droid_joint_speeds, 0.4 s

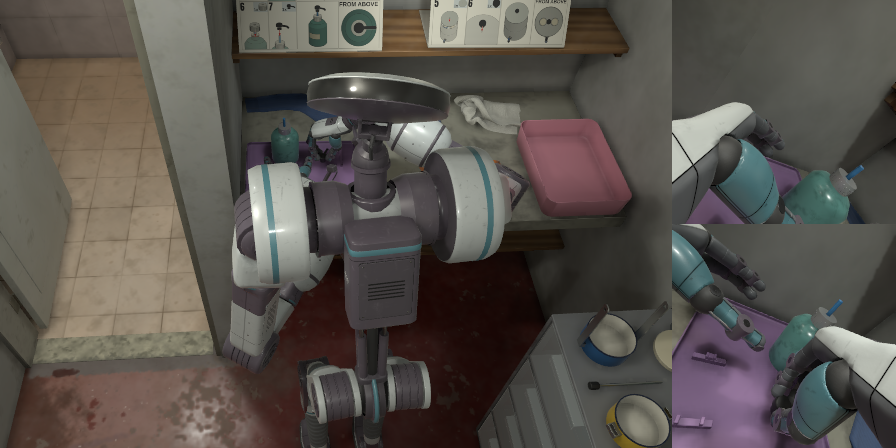R joints 60 34 -52 105 58 -63 -11, 658 -6 61, 3 4 -100, 46 89 4, 13, tips 21 40 153, 34 74 155, 8 74 154. L joints 16 10 -36 120 -66 -80 146, 596 115 107, 95 -5 -31, -5 -100 0, 106, tips 21 5 154, 30 -121 155, 6 -121 155. Torso joints 491. Base. Camera -676 232 1480, 59 -13 -80, -16 -99 4

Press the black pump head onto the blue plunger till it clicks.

[0.27, -0.16, 0.05, 0.05, 0.01, -0.32, 0.28, 1.00, 0.000, 0.000, 0.000, 0.000, 0.000, 0.000, 0.000, 0.000, 0.000, 0.00, 0.00, 0.00, 0.00, 0.00, 0.00, 0.00, 0.11, 0.000, 0.000, 0.000, 0.000, 0.000, 0.000, 0.000, 0.000, 0.000, 0.000, 0.000, 0.000, 0.000]
